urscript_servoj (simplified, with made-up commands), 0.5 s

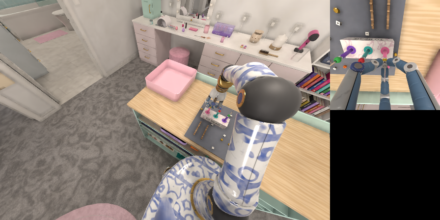R joints -32 30 -15 94 8 56 -47, 522 172 143, 3 0 -100, 48 87 1, 11, tips 0 -14 146, 12 6 147, -12 6 147. Torso joints 504. Base. Camera -1 190 716, 47 31 -83, 55 -83 0
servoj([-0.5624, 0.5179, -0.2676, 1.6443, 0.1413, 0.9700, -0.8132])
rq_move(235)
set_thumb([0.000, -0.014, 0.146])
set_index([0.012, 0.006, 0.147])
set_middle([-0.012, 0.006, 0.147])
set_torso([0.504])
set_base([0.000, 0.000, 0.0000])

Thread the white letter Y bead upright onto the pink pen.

rq_move(227)
set_thumb([0.000, -0.017, 0.147])
set_index([0.013, 0.007, 0.147])
set_middle([-0.013, 0.007, 0.147])
set_base([0.000, 0.000, -0.0002])
